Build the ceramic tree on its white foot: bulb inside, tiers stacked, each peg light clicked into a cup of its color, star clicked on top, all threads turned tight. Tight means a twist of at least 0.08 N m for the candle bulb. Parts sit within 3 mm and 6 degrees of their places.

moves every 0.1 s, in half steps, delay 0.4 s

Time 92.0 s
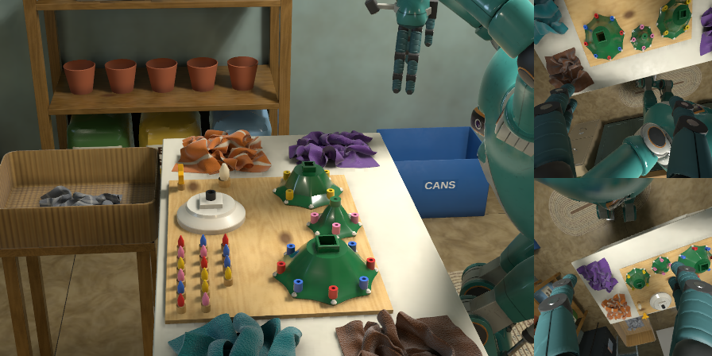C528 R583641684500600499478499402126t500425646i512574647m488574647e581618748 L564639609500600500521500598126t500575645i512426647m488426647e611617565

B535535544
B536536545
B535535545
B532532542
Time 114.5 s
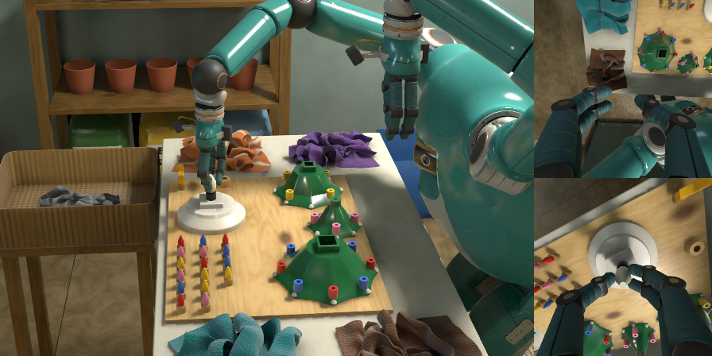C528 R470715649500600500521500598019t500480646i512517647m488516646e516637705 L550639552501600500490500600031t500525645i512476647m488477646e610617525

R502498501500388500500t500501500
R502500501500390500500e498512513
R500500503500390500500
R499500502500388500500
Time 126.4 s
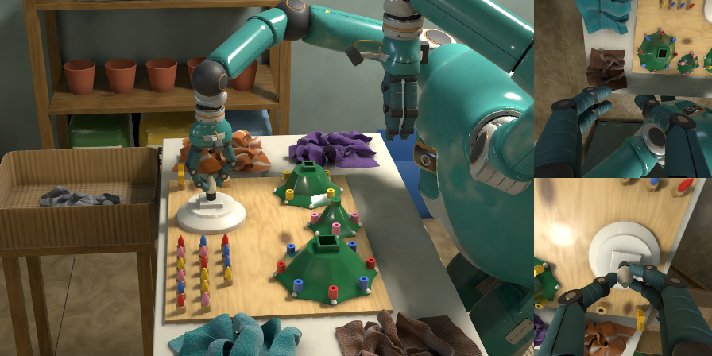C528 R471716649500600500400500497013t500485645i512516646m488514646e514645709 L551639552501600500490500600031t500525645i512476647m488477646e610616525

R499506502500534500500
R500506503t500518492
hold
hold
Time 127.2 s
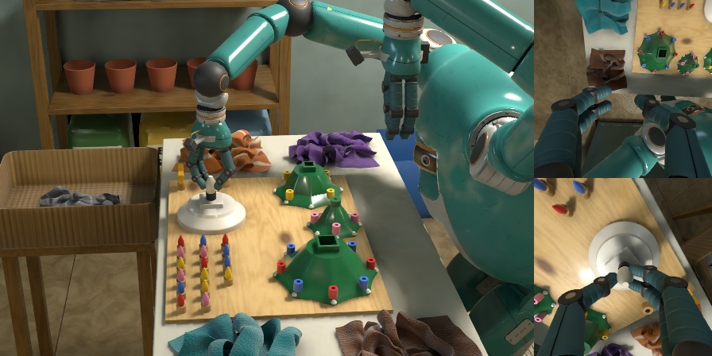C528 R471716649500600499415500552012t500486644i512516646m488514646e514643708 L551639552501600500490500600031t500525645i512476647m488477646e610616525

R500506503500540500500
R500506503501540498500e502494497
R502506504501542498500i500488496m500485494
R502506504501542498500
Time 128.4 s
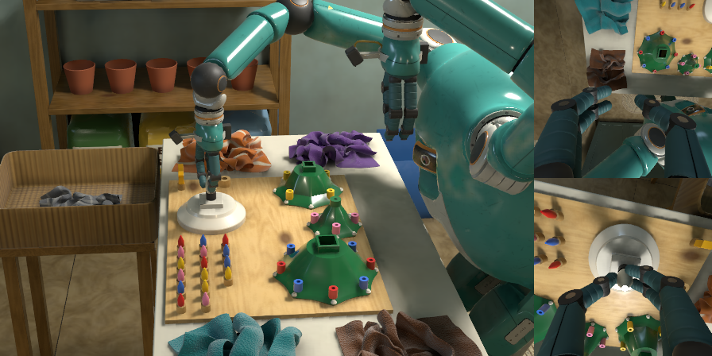C528 R470716648499600499470500595011t500485645i512511645m488516646e515641706 L550639552501600500490500600031t500525645i512476647m488477646e610616525

R506500505t500505499i500499500m500495499
Rt500499500i500501500m500501500
R508500503t500498500i500502500m500502500
R508492503t500497500i500503500m500503500
R506480502501496498500t500497500i500504500m500504500
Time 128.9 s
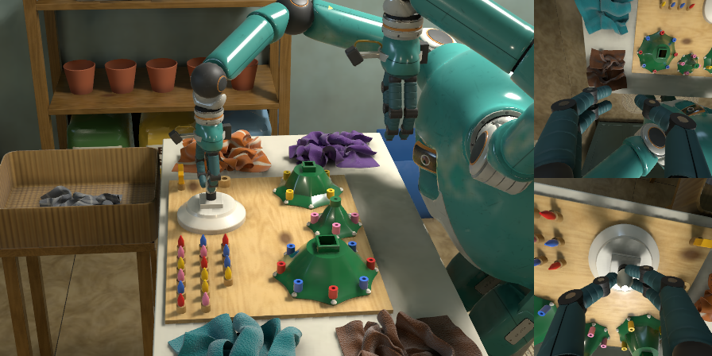C528 R470716648499600500471500596012t500485645i512511645m488516646e515641706 L550639552501600500490500600031t500525645i512476647m488477646e610616525

R502460501500482500500t500488499i500515500m500512500e506482502
R499446502500468500500t500486500i500519500m500512500e508478503
R496448502500462500500t500489500i500515501e508480503
R497460500500460500500i500507501e506484499
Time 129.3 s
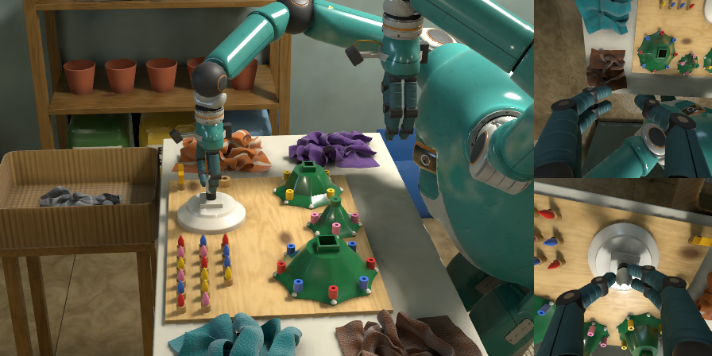C528 R470715649500600500471500596019t500481645i512515646m488519646e515640706 L550639552501600500490500600031t500525645i512476647m488477646e610616525

R500480500500452500500
R500492500500444500500
R500500500501426498500
R500502500501408498500
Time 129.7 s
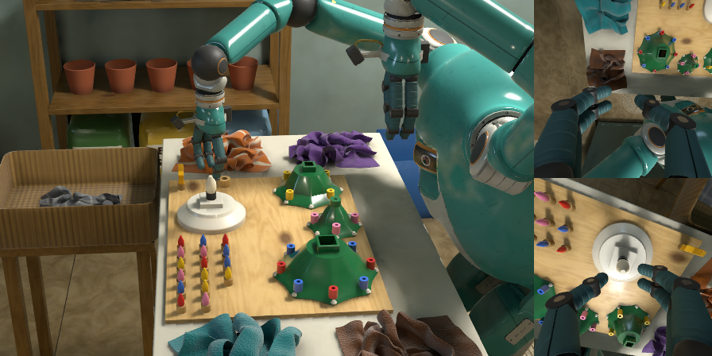C528 R470704649500600500447500585046t500468645i512532646m488531647e517636707 L550639552501600500490500600031t500525645i512476647m488477646e610616525

R500502500500398500500e496508502
R500500500500398500500
R500498500500398500500
R500500500501398498500
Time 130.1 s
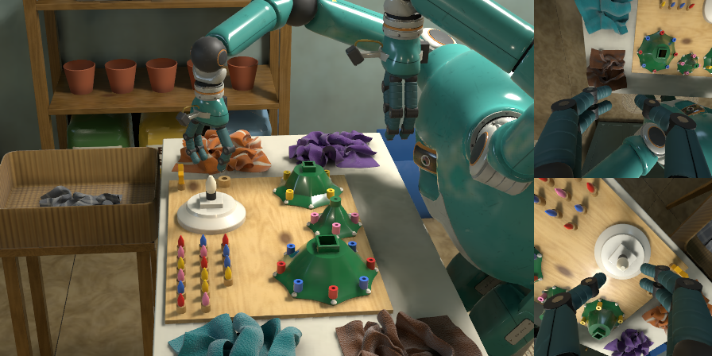C528 R470703649500600500416500554046t500468645i512532647m488531647e516638708 L550639552501600500490500600031t500525645i512476647m488477646e610616525

R500500500500396500500e496510502
R498502499500396500500
R498500499500396500500
R500500500501398498500e497512500
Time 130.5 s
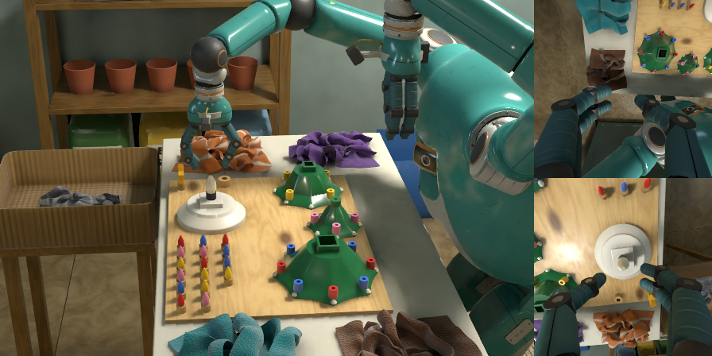C528 R470703649500600500402500481046t500468645i512532647m488531647e515641709 L551639552501600500490500600031t500525645i512476647m488477646e610616525

R500500500500398500500
R501500498500396500500e497508500
R500500500500396500500
R500500500500398500500e499506502
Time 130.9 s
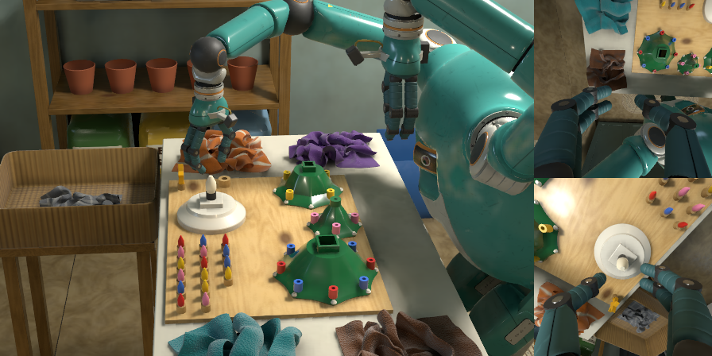C528 R470703649500600500442500419047t500468645i512532647m488531647e514643709 L550639552501600500490500600031t500525645i512476647m488477646e610617525

R500500500500398500500
R500498500502396501500
R500500500502396501500e498504499
R500502500500396500500
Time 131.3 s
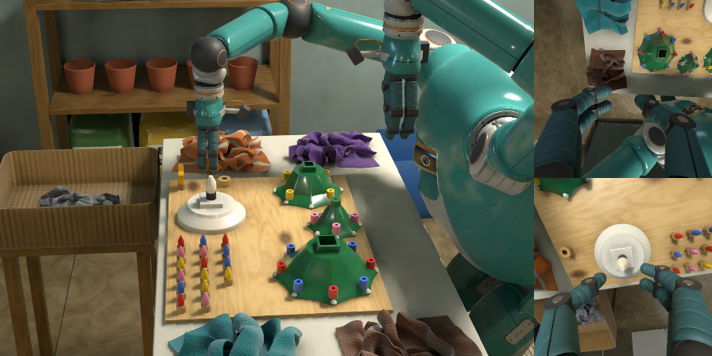C528 R470703649500600500514500401047t500468645i512532647m488531647e514645710 L551639552501600500490500600031t500525645i512476647m488477646e610617525

R500500500501398498500
R500502500501402498500
R500500500500416500500e500502500
R500500500500436500500
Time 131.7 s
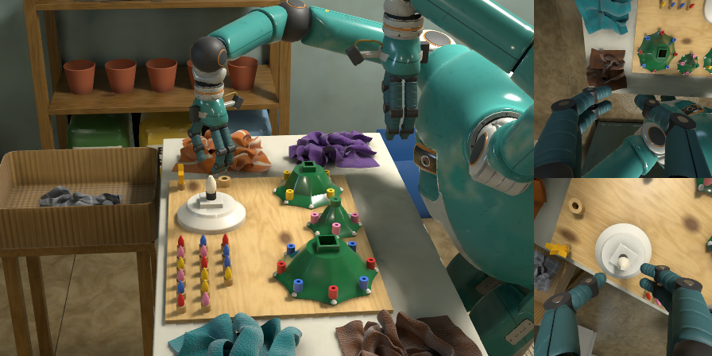C528 R470703649500600500578500438047t500468645i512532647m488531647e514647710 L550639552501600500490500600031t500525645i512476647m488477646e610616525

R500498500500464500500
hold
hold
hold
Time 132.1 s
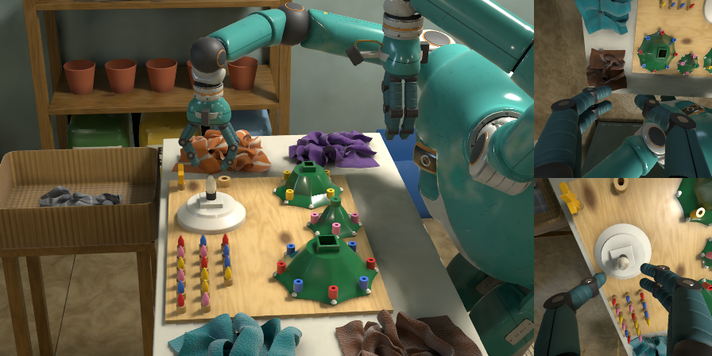C528 R470703649500600500600500504047t500468645i512532647m488531647e513648710 L550639552501600500490500600031t500525645i512476647m488477646e610617525

hold
hold
L498502496502498501500
L495506489503494502500
L491510481506488502500
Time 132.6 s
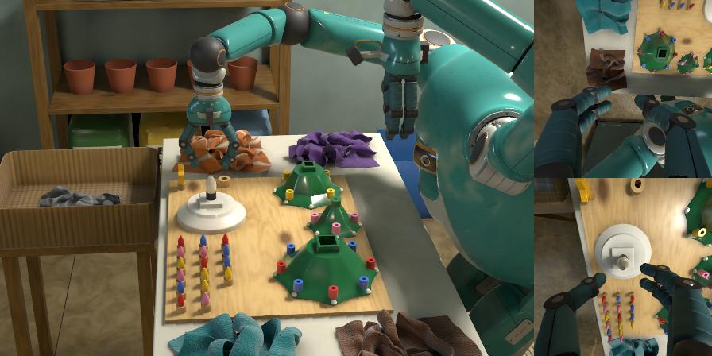C528 R470703649500600500600500509046t500468645i512532647m488531647e513648710 L550639552501600500490500600031t500525645i512476647m488477646e610617525

L489516475510484503500
L482520470512482504500e497532473
L478528466513480502500e496534475
L473534466516476502500e491540471
L466540468517474500500e484550468
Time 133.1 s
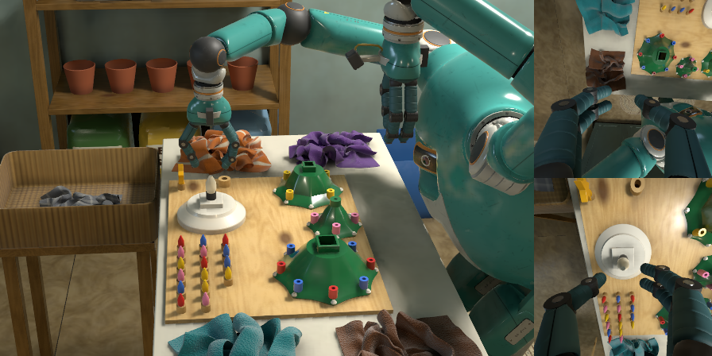C528 R470703649500600500600500509046t500468645i512532647m488531647e513648710 L549641549499600503484496599031t500525645i512476647m488477646e609621521

L460546471517474500500e475552470
L452554477517474497500e466556472
L445558490515476496500e456556475
L438562500513478492500
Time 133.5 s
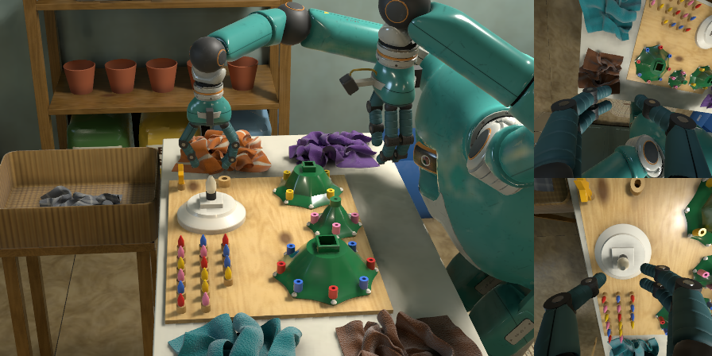C528 R470703649500600500600500509047t500468645i512532647m488531647e513648710 L543648542496599516466484593031t500525645i512476647m488477646e607629515

L433560513511480491500e437548488
L430564525508482489500e431540497
L427558539504484491500e428532504
L429554550500486490500e422526512
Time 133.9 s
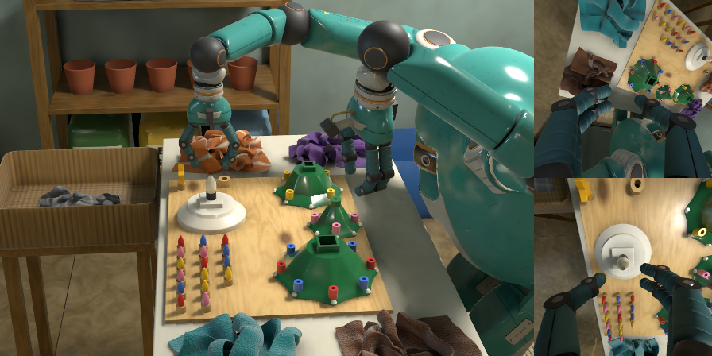C528 R470703649500600500600500509046t500468645i512532647m488531647e513648710 L533659540495597525452475584031t500525645i512476647m488477646e598641510

L432548557495488489500e421518519
L435542562491490491500e421506527
L441534564488492493500e428498531
L447528566485492497500e431488537
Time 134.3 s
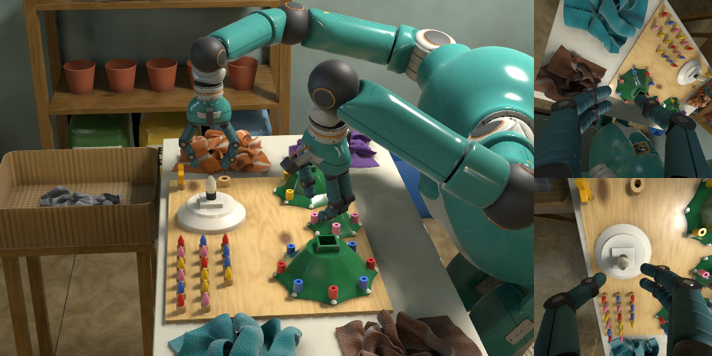C528 R470703649500600500600500509047t500468645i512532647m488531647e513648710 L518671546499595530440476576031t500525645i512476647m488477646e582649511

L452522562484492498500e440482538
L460516555483492500500e447478538
L466514550482494501500e452478539
L471510543483496503500e461476536
